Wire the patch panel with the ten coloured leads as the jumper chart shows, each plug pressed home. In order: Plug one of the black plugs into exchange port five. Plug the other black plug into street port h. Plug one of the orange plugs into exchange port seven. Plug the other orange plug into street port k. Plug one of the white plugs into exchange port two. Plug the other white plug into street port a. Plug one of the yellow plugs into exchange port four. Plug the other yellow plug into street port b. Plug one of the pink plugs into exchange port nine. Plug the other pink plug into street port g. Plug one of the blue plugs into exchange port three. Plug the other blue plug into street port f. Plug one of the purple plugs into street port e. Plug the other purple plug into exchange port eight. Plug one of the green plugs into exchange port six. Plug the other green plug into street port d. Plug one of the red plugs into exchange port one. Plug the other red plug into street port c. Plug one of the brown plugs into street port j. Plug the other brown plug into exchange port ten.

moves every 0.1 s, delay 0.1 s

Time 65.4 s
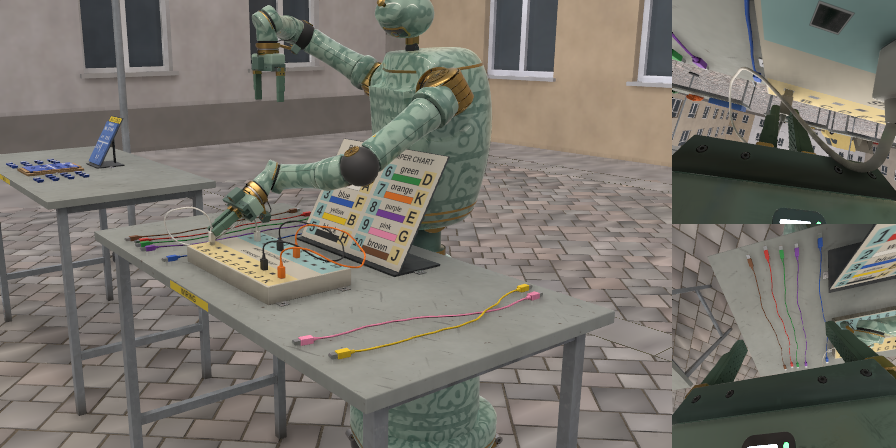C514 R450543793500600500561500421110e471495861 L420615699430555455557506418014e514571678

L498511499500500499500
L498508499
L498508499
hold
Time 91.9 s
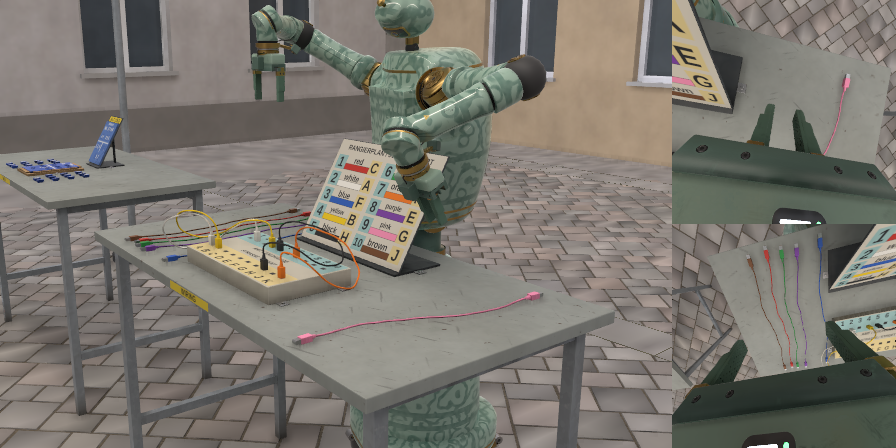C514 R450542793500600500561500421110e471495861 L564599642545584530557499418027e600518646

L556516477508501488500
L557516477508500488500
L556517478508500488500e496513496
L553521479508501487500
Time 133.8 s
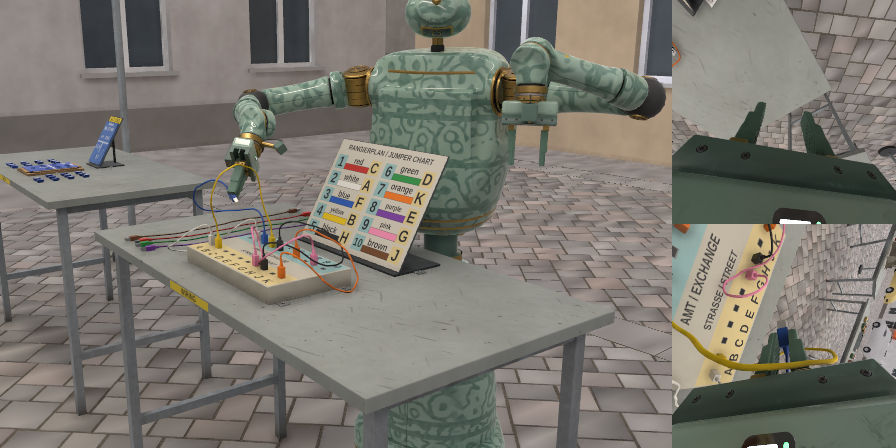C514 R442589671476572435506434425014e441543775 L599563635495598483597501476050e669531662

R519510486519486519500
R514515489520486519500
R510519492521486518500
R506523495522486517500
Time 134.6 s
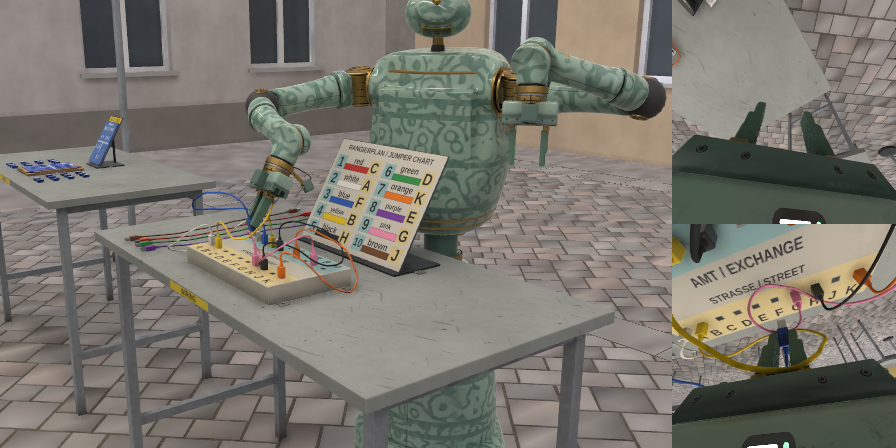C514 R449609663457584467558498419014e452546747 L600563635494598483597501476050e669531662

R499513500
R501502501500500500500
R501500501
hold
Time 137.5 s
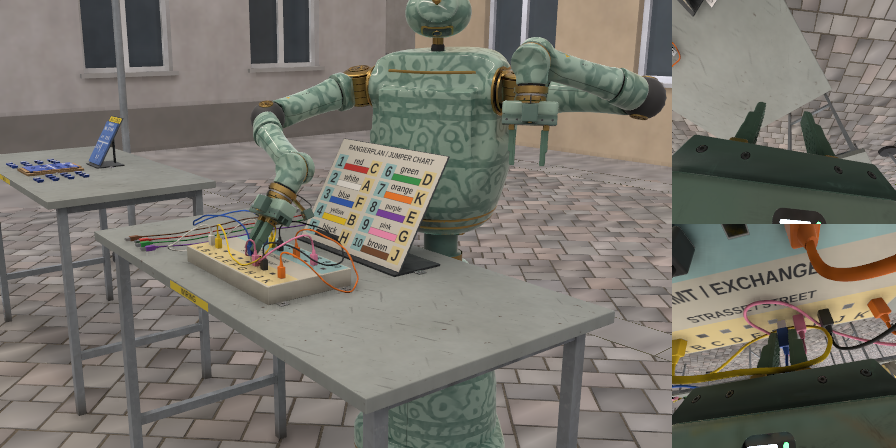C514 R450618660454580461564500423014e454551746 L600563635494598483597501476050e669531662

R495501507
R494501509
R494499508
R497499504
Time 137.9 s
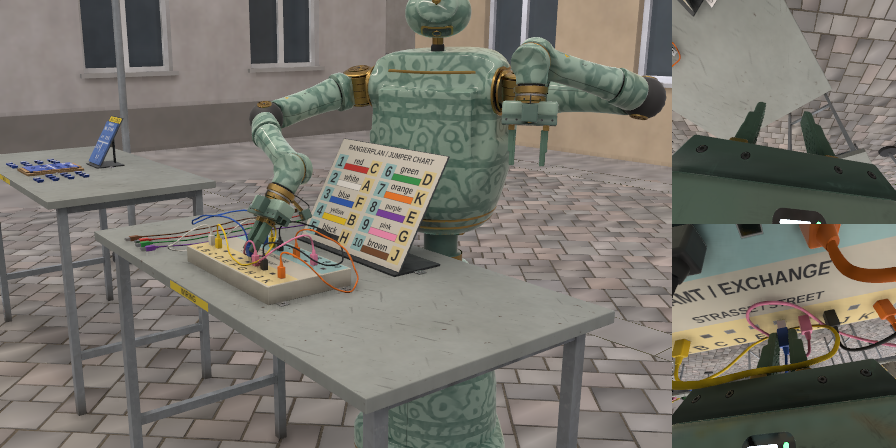C514 R448619663454580461565500424014e452550749 L599563635494598483597501476050e669531662

R500500500
R502500498
R502500498
R501504499
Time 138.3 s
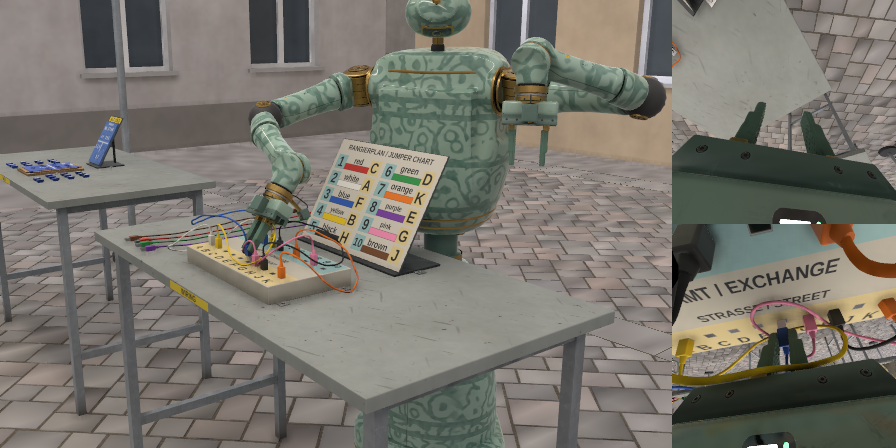C514 R448619663454580461565500424014e452551749 L600563635494598483597501476050e669531662

R500509500
R500508501
hold
hold
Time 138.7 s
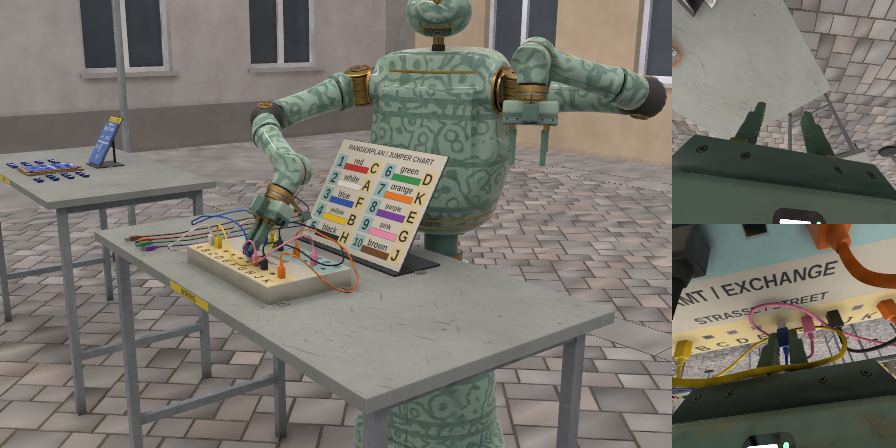C514 R448619662453579460565500424014e453551749 L600563635494598483597502476050e669531662

R500502501e499497499
R499497500e498494499
R495495497500500500500
R491495494498499501500
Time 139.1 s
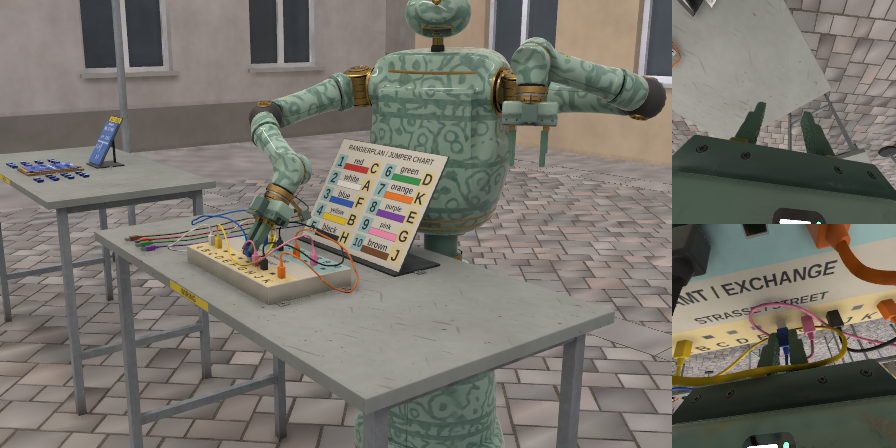C514 R447619662454580461565500424014e452550748 L599563635494598483597501476050e669532662

R494498496
R499502499500500501500
R503502502
R506501505
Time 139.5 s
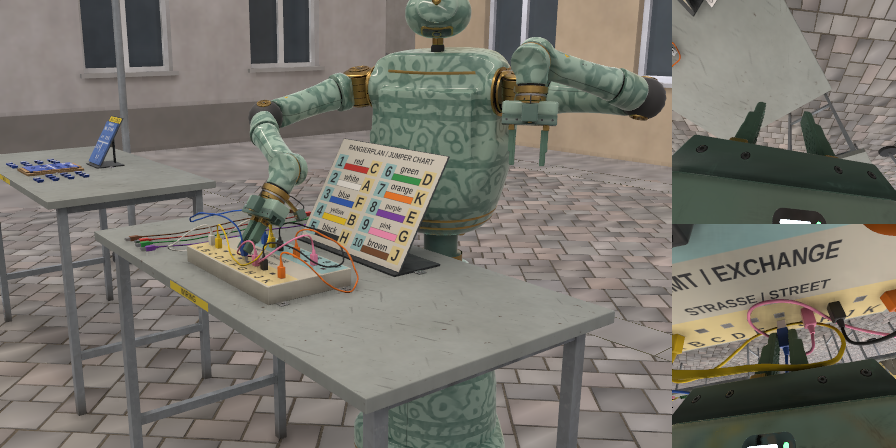C514 R446618661453579459565500424014e452550748 L599563635494598483597501476050e669531662

R508500507
R508500507
hold
R500500500
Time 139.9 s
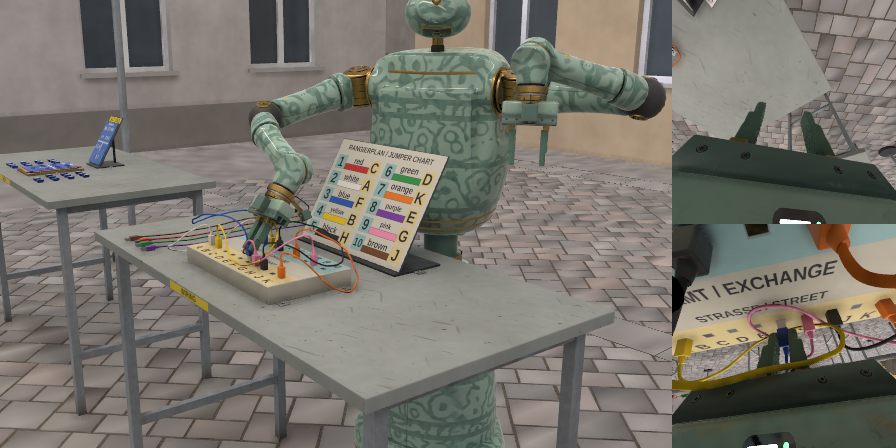C514 R449619663453578459565500424014e452551749 L599563635494598483597501476050e669531662

R498500498
R498501498
R499505499
R500508500
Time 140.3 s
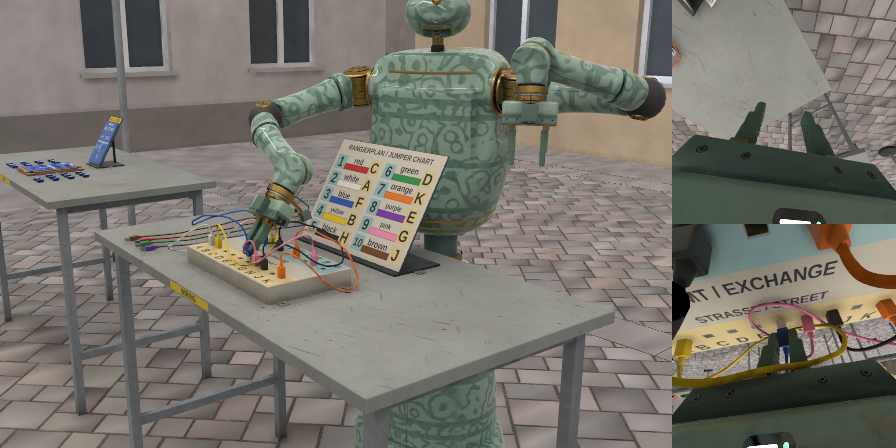C514 R448619662453578459565500424014e452551749 L599563635494598483597501476050e669531662

R500508501
hold
hold
R500502501
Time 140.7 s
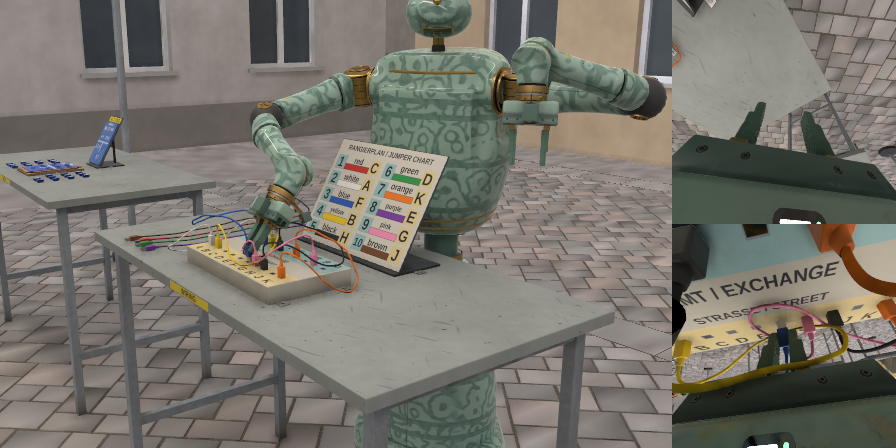C514 R448619662452578459565500424014e452551749 L600563635494598483597501476050e669531662

R499497502
R497494506500500499500
R494494509499500501500
R495499507499500501500
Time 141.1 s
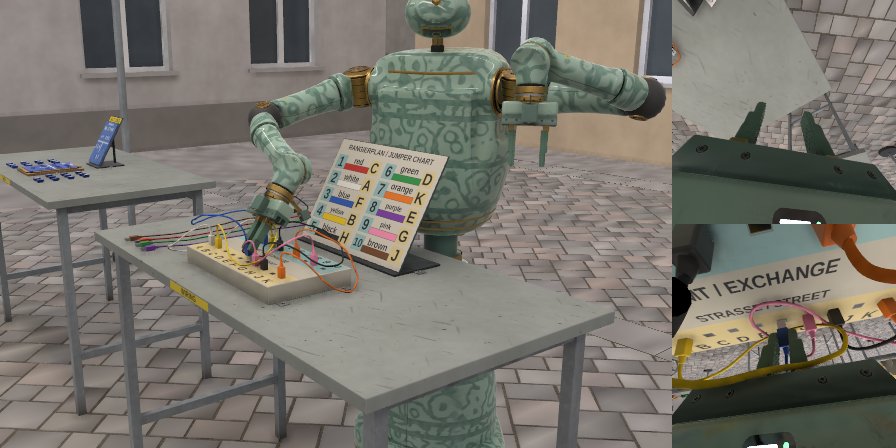C514 R446618664453578459565499424014e450550752 L600563635494598483597501476050e669531662

R498503502
R502503496
R505501493e504498492
R507499493
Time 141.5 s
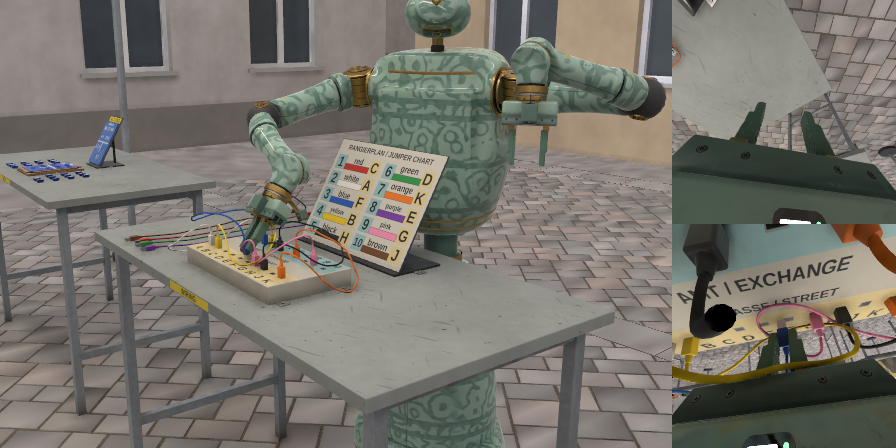C514 R447619663453578459565499424014e451551750 L599563635494598483597501476050e669531662

R507499493
hold
R499500501
R498500503
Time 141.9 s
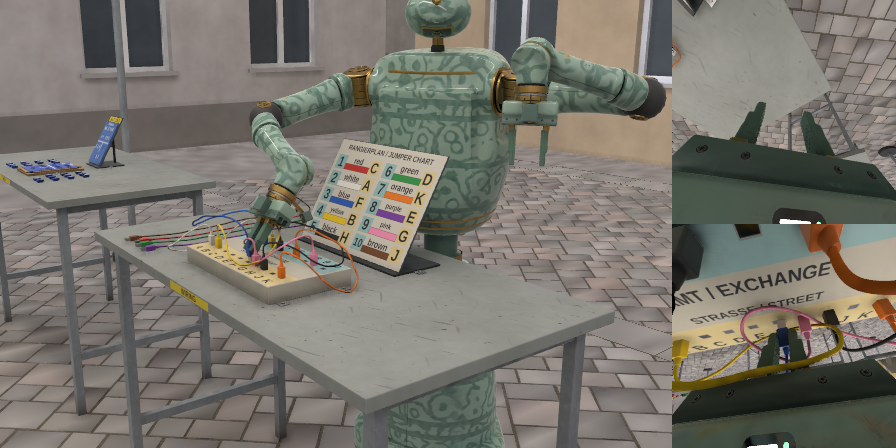C514 R448619662452578459565499424014e452551749 L600563635494598483597501476050e669531662

R499500503
R499504502
R499509501
R500508501
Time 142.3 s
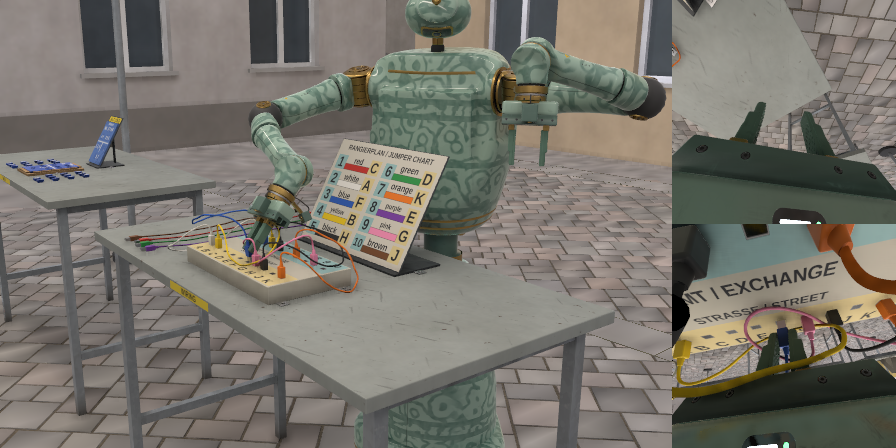C514 R448619662452577458565499424014e452551749 L600563635494598483597501476050e669531662

hold
hold
R500502500
R501497501
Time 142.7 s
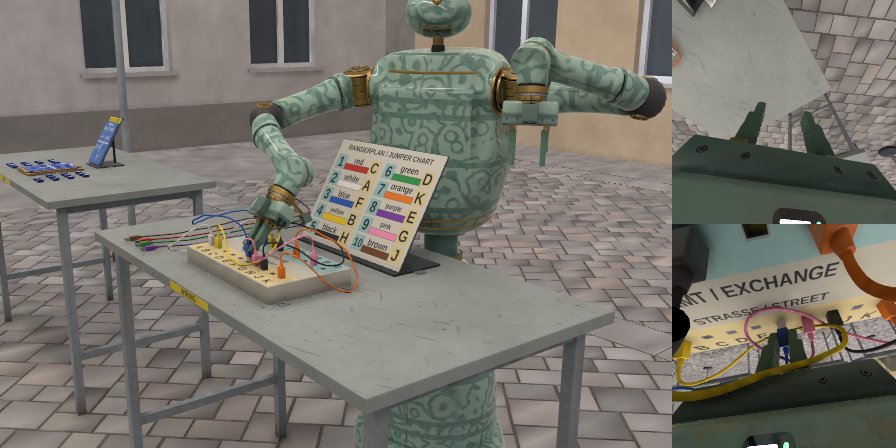C514 R448619662452577458565499424014e452551749 L600563635494598483597501476050e669532662

R505495504500500500500
R508495507498500502500
R507499506
R502503501
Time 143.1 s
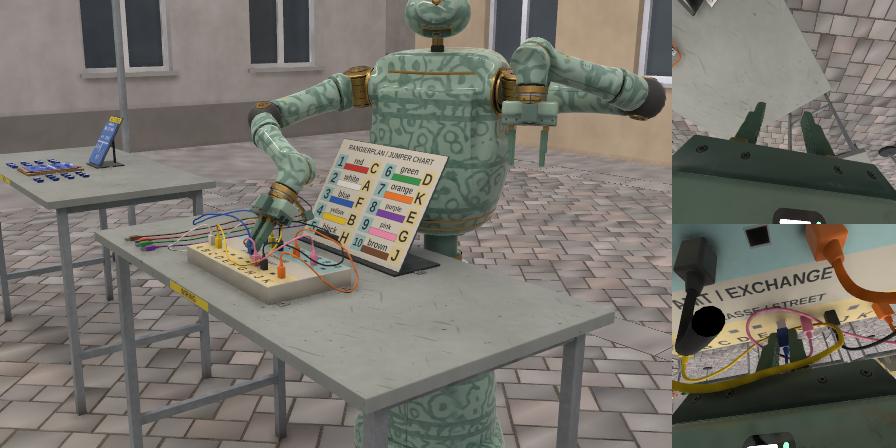C514 R450618664451576457565499424014e451551751 L600563635494598483597501476050e669531662

R496503497
R493500495
R492499495
R493499495
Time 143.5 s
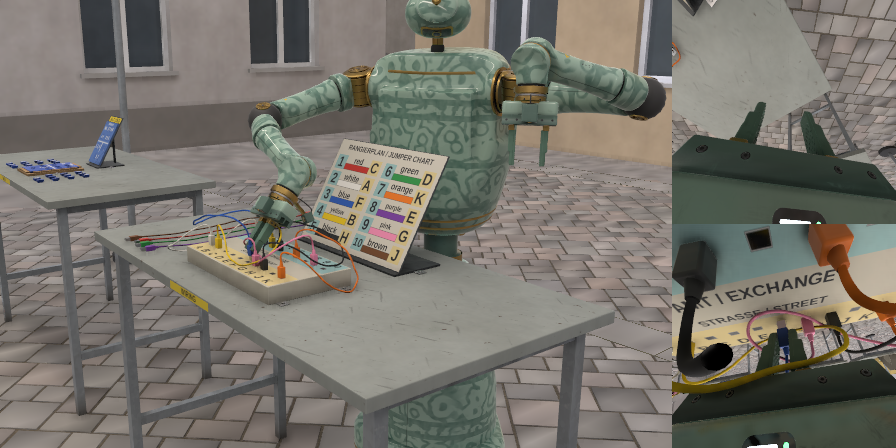C514 R448619662451576457565499424014e452552750 L600563635494598483597501476050e669531662

R497499497
R500499500
R502499502
R503500503
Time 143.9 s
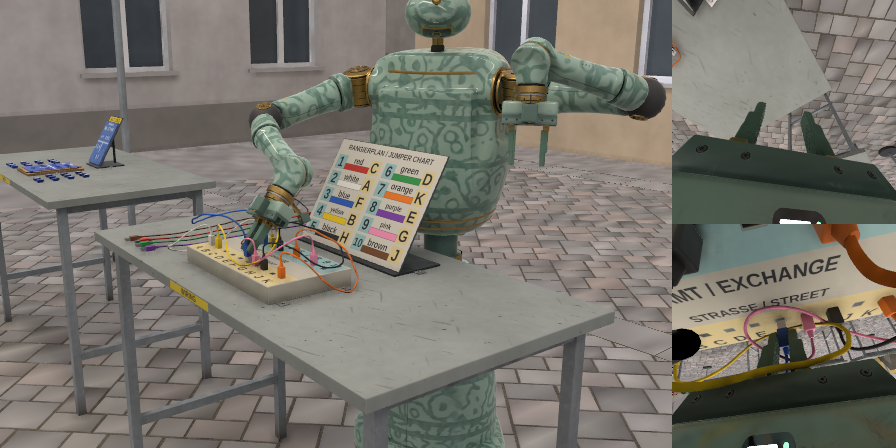C514 R447619662451576457565499424014e452552750 L599563635494598483597501476050e669531662

R502505502
R500509500e502502498
R500508500e502501498
hold
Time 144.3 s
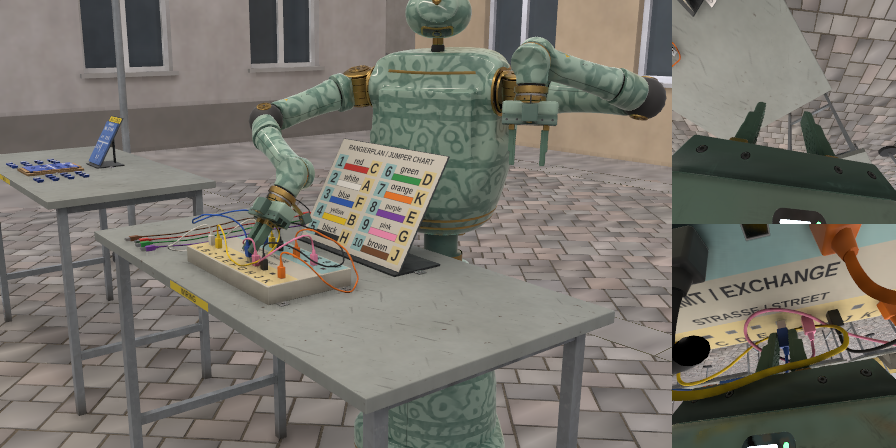C514 R448619662450575457565499424014e452552749 L600563635494598483597502476050e669531662

hold
hold
R500502500
R501496499
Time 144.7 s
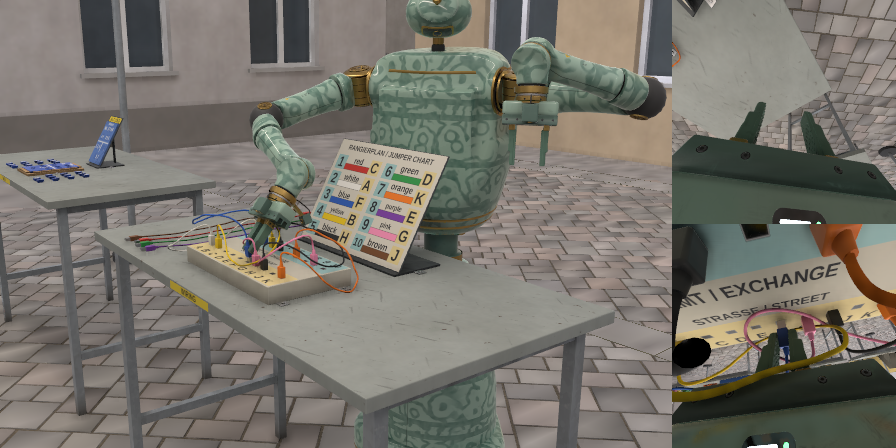C514 R448619662450575457565500424014e452552749 L600563635494598483597501476050e669531662

R504495495
R507495492
R506499494
R501502499
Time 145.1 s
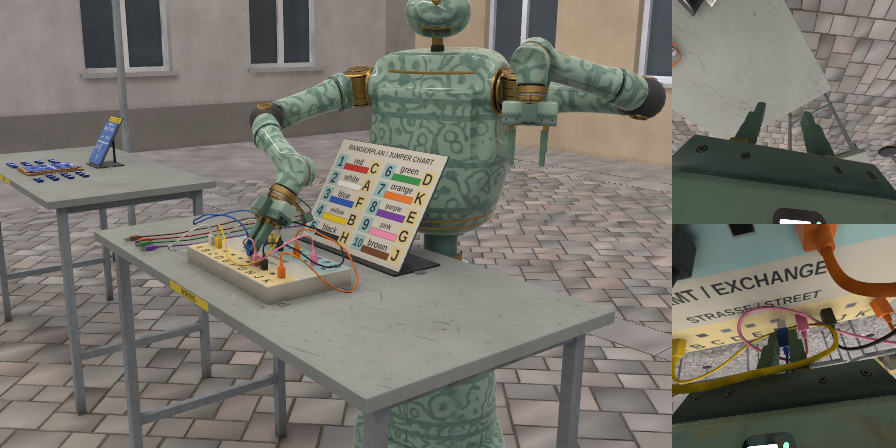C514 R450618660451576457565499424014e454551747 L600563635494598483597501476050e669531662

R497503504
R495502508
R493501510501500500500
R494500508
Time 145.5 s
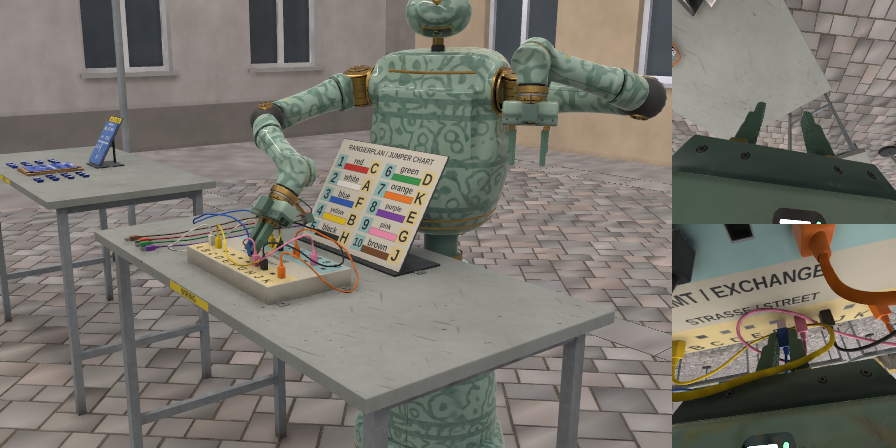C514 R449619662451576457565499424014e452551749 L600563635494598483597501476050e669531662

hold
R500499500
R501499498
R502500498
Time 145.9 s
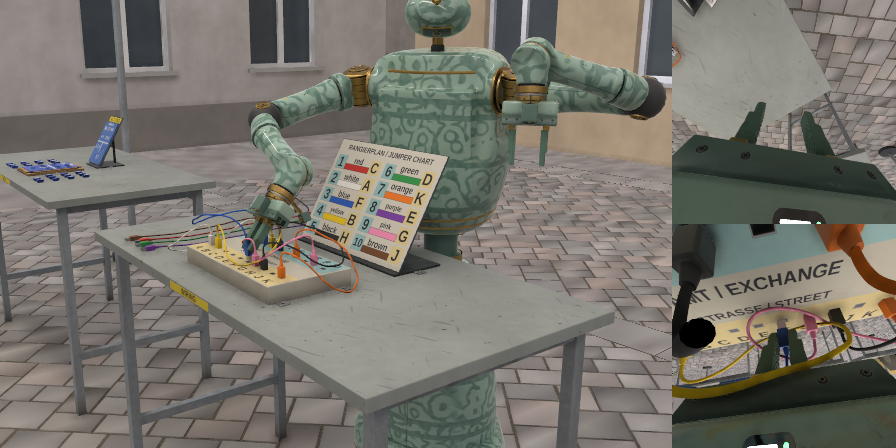C514 R448619663451576457565499424014e452551750 L600563635494598483597501476050e669531662

R501505499
R500509500
R500508501
hold
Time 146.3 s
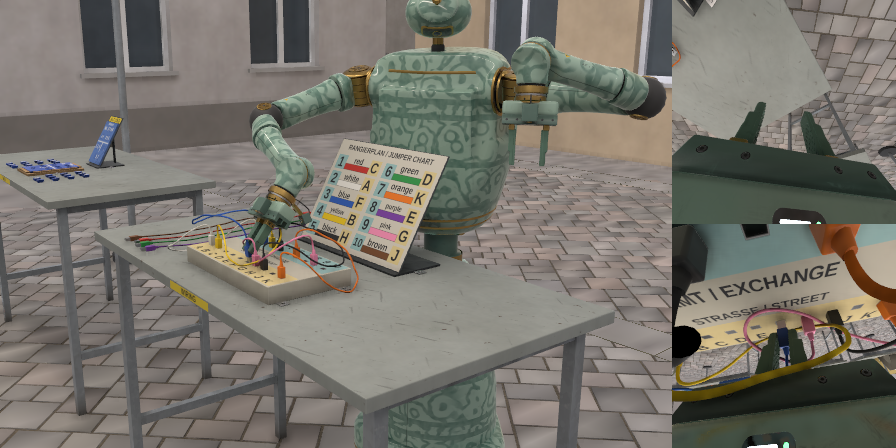C514 R448619662450575457565499424014e452552749 L600563635494598483597502476050e669531662

hold
hold
R500502501e499496499
R499497500
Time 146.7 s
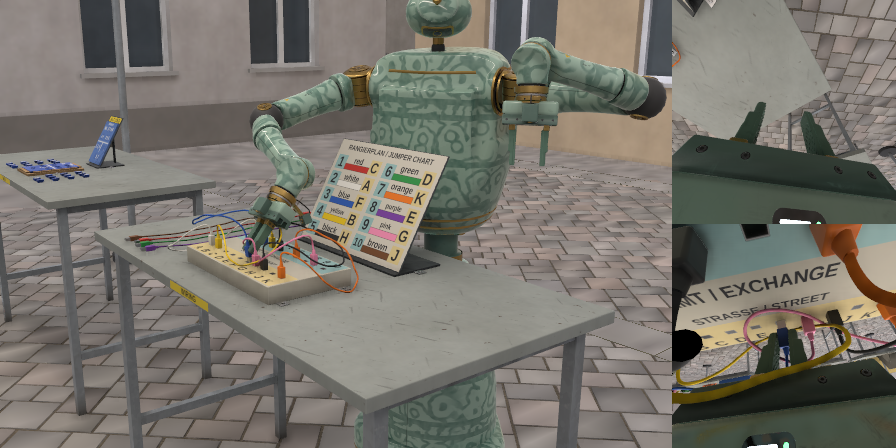C514 R448619662451575457565500424014e452552749 L600563635494598483597501476050e669531662

R495495497
R492494494
R495499496
R499503499
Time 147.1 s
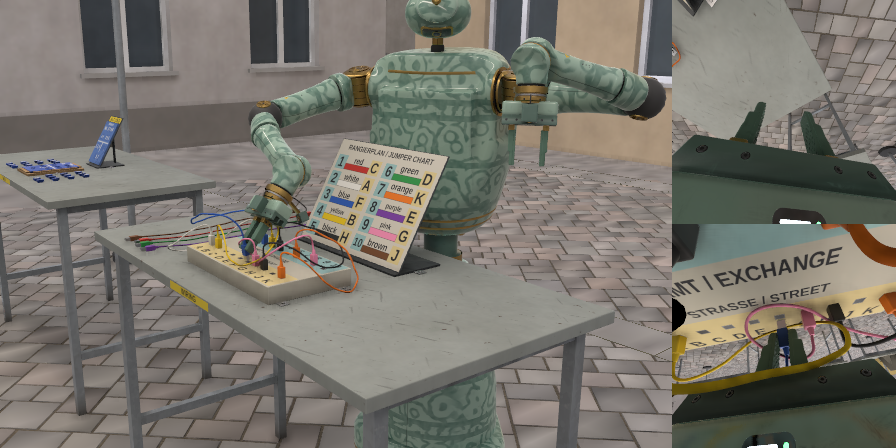C514 R446618660451576457565499424014e452550748 L600563635494598483597501476050e669531662

R503503503
R507500506
R508499507
R508499506
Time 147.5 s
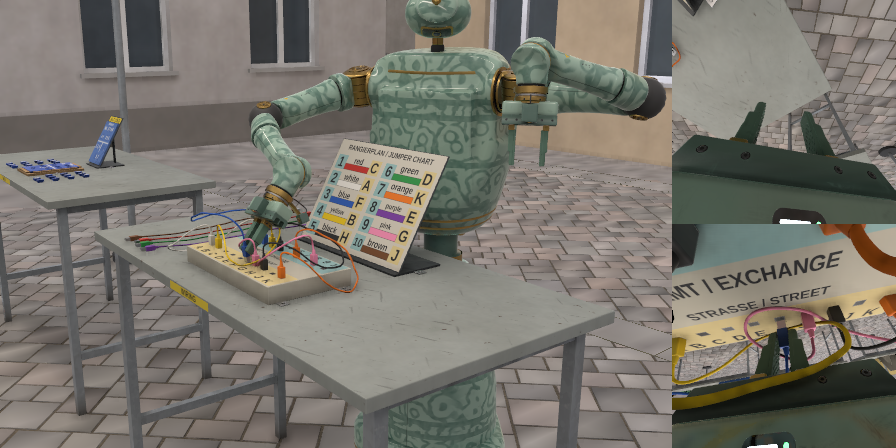C514 R447619662451576457565499424014e452551749 L599563635494598483597501476050e669531662

R503500503
R499500500
R498500499
R498500499
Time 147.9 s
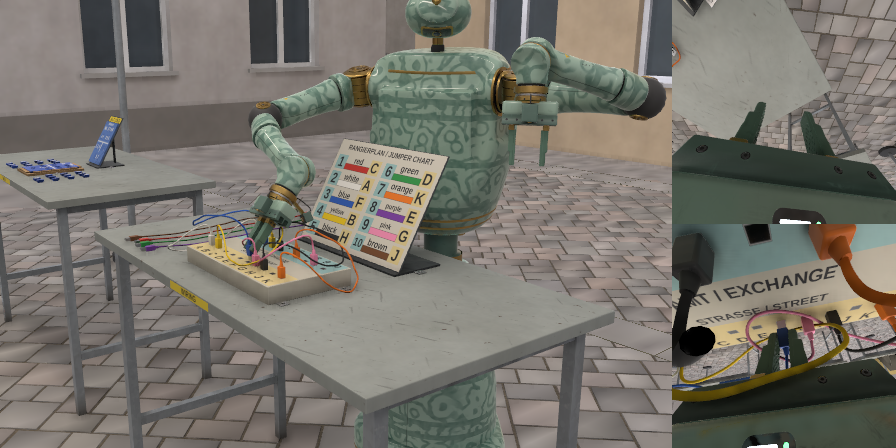C514 R448619663451576457565500424014e452551750 L599563635494598483597501476050e669531662

R499504499
R500509500
hold
R500508501
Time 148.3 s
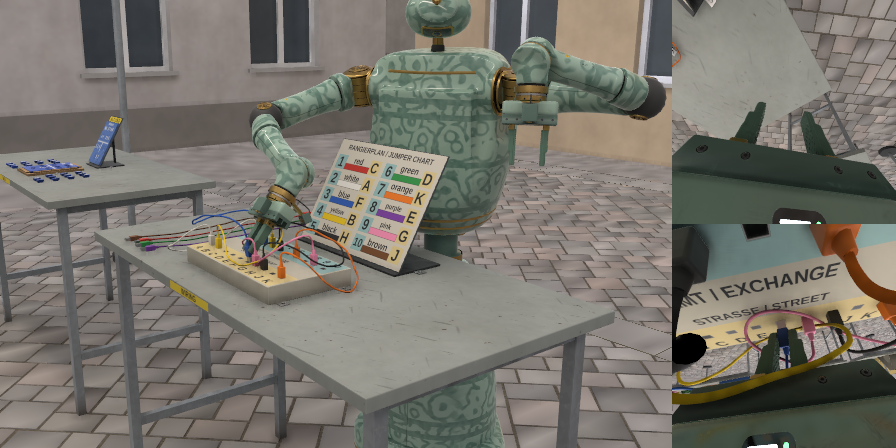C514 R448619662450575457565500424014e452552749 L600563635494598483597502476050e669531662

hold
hold
R501502500
R501497500500501500500
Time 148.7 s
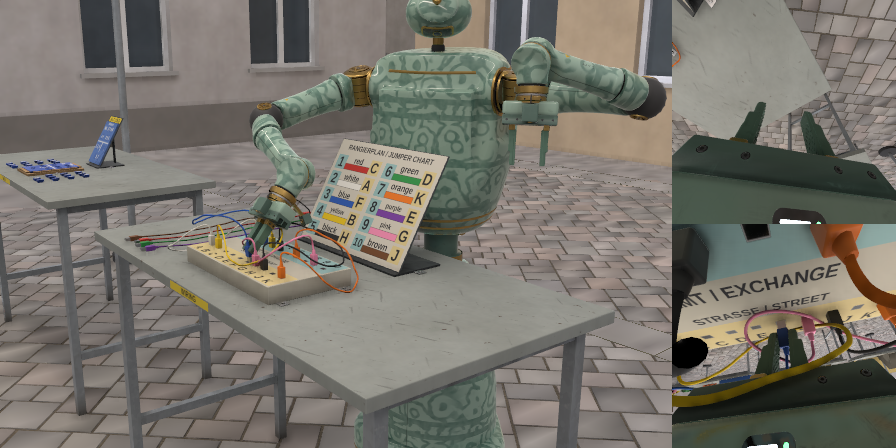C514 R448619662450575457565500424014e452552749 L600563635494598483597501476050e669531662

R500495500497503505500
R498495500495504510500
R499497500496502507500
hold
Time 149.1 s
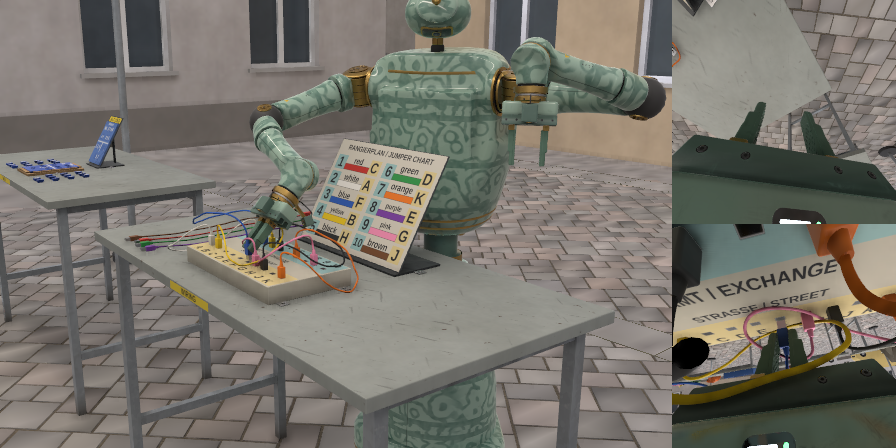C514 R448618662443569456562502422014e453554749 L600563635494598483597501476050e669531662

hold
hold
hold
R500500501500501501500e501498497
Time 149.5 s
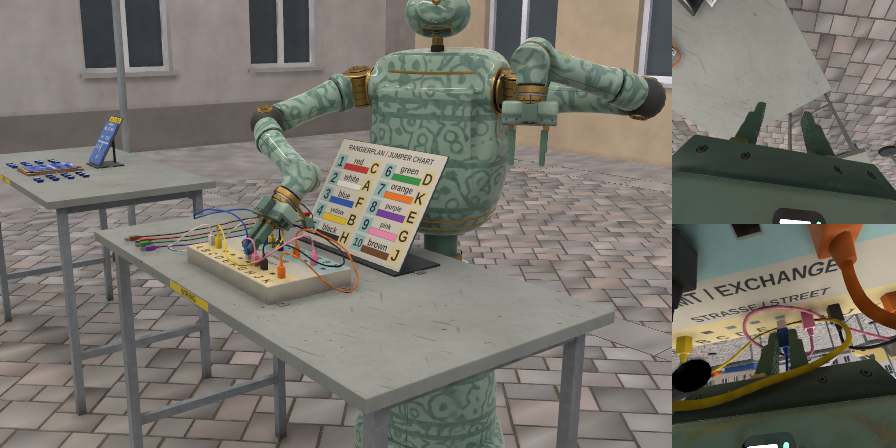C514 R448618662443568455562501422014e453554749 L599563635494598483597501476050e669531662

R500501501500502500500
R500502501
R500504501
R500507501
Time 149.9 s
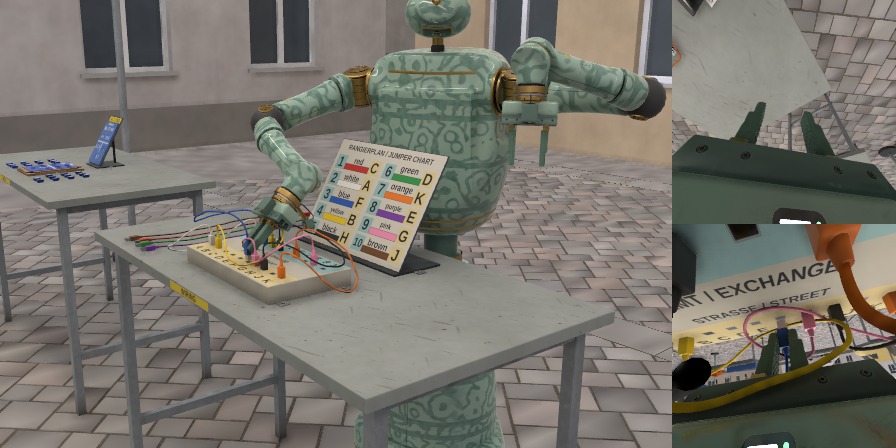C514 R447619662442568456561501421014e453553748 L600563635494598483597501476050e669531662

R501509500
R501507501
R501504501
hold
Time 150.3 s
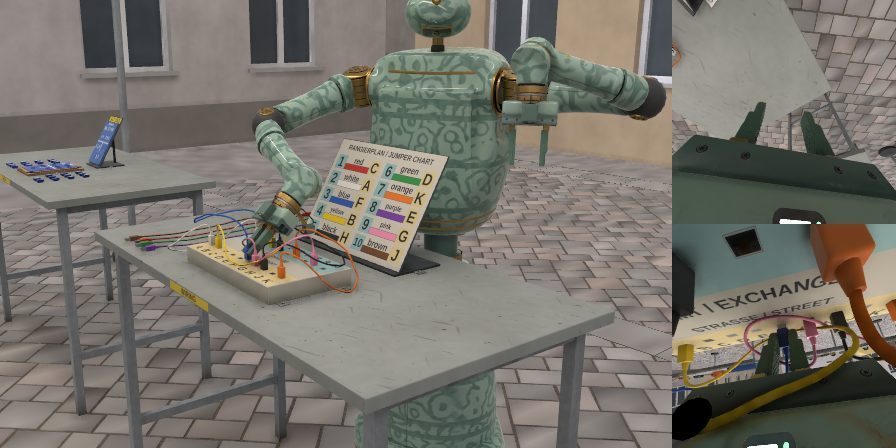C514 R447621662441568456561501421014e454555748 L600563635494598483597501476050e669531662

hold
R499509500
R497515499
R497513499
